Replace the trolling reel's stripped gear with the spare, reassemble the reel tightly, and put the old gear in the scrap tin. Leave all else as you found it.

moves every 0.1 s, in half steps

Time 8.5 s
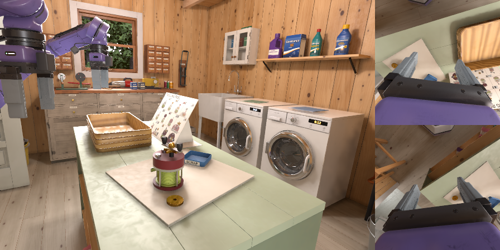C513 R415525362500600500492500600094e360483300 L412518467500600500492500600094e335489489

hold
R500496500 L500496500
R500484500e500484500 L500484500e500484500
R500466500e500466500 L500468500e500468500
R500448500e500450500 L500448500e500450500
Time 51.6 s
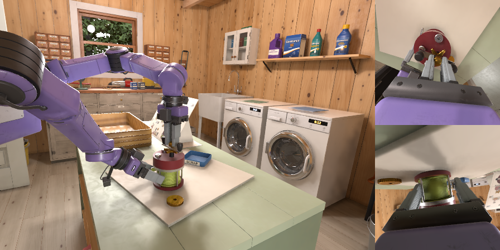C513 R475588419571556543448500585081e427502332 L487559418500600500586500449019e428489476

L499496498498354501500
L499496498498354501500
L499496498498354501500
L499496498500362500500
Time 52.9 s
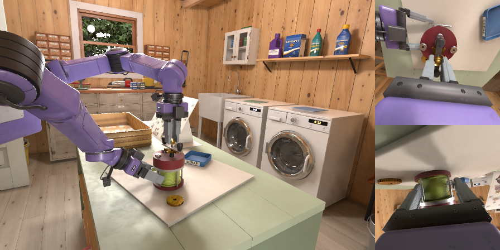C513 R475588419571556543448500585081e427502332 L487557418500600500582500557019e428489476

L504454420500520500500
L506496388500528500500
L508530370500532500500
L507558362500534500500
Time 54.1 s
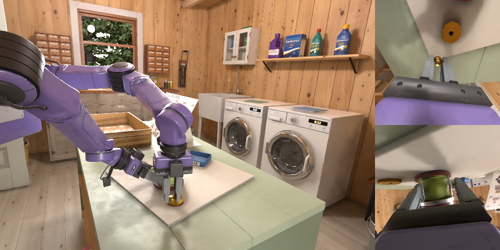C513 R475588419571556543448500585081e427502332 L490585376499600500597501525019e441507440

L500570500
L500540500
hold
hold
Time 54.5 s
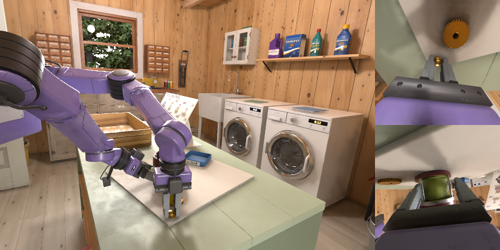C513 R475588419571556543448500585081e427502332 L490596376500600500597500525019e441512438

hold
L501502502500500500510
hold
hold
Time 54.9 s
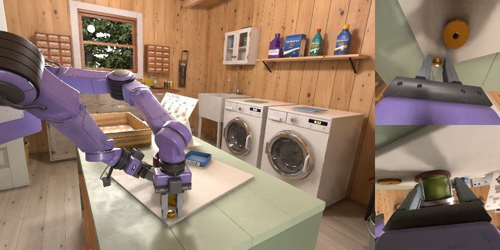C513 R475588419571556543448500585081e427502332 L490596376500600500597500525029e441512438

L498500501
hold
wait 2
L500470500
L500438500
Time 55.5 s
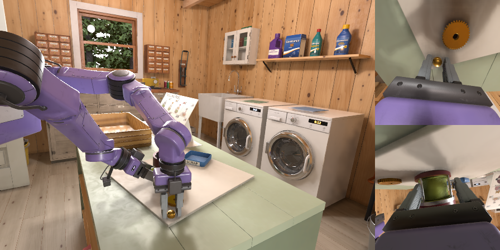C513 R475588419571556543448500585081e427502332 L490596376500600500597500525029e441512439

L502396499
L501370502
L500352509500496500500
L499348522500492500500
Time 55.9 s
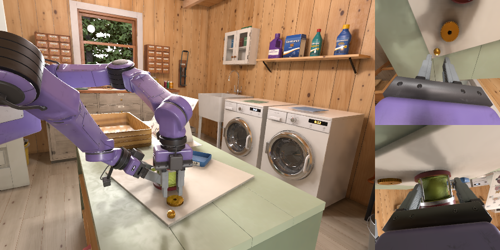C513 R475588419571556543448500585081e427502332 L490577377500600499597500525029e441502442

L495360554501484502500
L495380587501474502500
L494410621501464502500
L492434641501458502500
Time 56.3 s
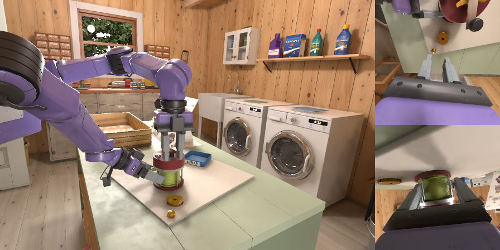C513 R475588419571556543448500585081e427502332 L489557388501600499593500537029e437490453

L490450651501456502500
L489462649501456502500
L492486626501462502500
L493512595501472502500
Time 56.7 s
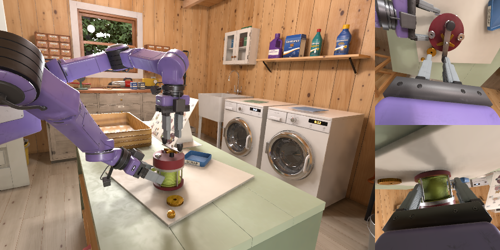C513 R475588419570556543448500585081e427502332 L488550408501600499583500555029e430487472

L496522556503482501500
hold
hold
hold
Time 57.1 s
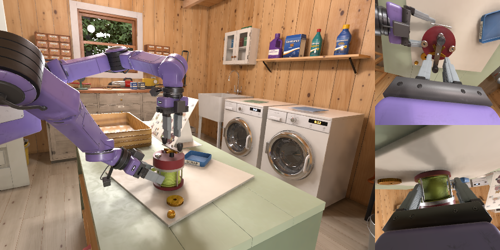C513 R475588419570556543448500585081e427502332 L487553418500600500577500564029e427488476

L498500501
hold
L500508500
L500524500
L500538500
L500548500
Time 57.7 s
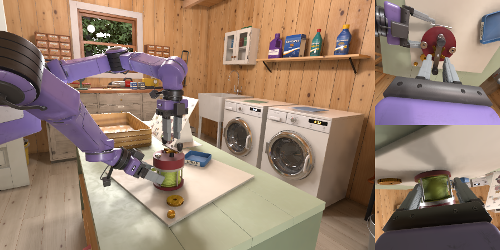C513 R475588419570556543448500585081e427502332 L487556418500600500577500564029e428489476

L500544500
L500538500
L500526500
hold
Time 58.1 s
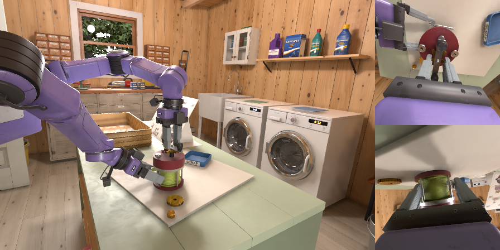C513 R475588419570556543448500585081e427502332 L487562418500600500577500564029e429492476

hold
hold
L500500500500500500470
hold
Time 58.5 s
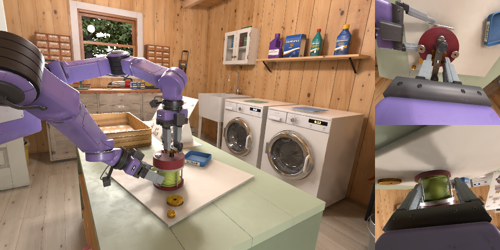C513 R475588419571556543448500585081e427502332 L487563418500600500577500564028e429493476

hold
hold
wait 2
L500476500
L498450501
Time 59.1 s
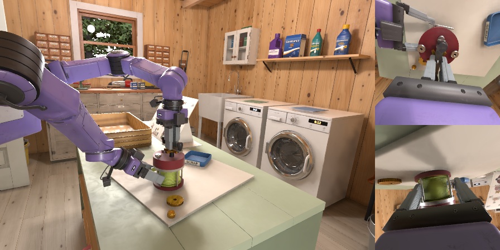C513 R475588419571556543448500585081e427502332 L487561418500600500577500564015e429492476

L492428508500506500500
L483426521500516500500
L466464548500536500500
L450510575499554503500
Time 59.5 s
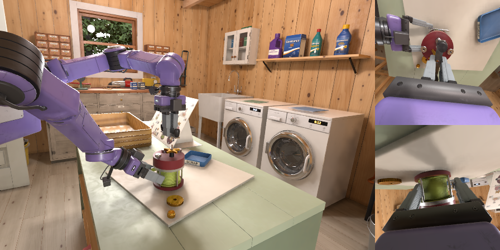C513 R475588419570556543448500585081e427502332 L484552422501600500584499554015e425488479

L434548594501568502500
L429566603501574502500
L426572605500578500500
L426574605500578500500
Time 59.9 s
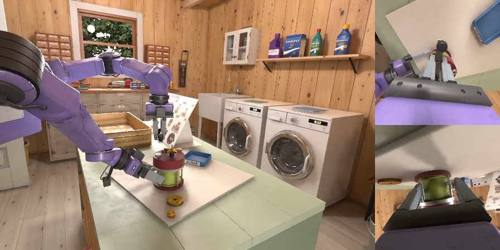C513 R475588419570556543448500585081e427502332 L475561436500600500598500522015e414492493

L424574605500580500500
L423574604501578502500
L423574604501578502500
L426574605503578501500
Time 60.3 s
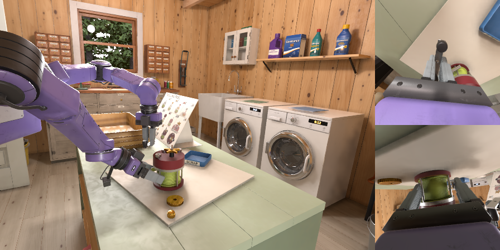C513 R475588419570556543448500585081e427502332 L462572453500600499598500479015e398501505

L426574605502580499500
L424574605502580499500
L426574605500578500500
L429574601501574502500
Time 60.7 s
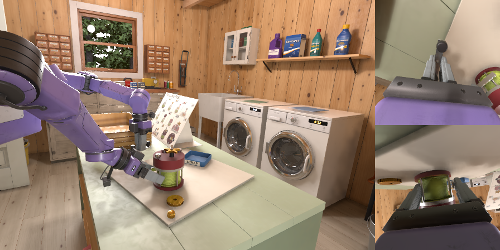C513 R475588419570556543448500585081e427502332 L450584470501600499579499439015e378515511

L442576582503560501500
L459574560503544501500
L476564535
L488550516
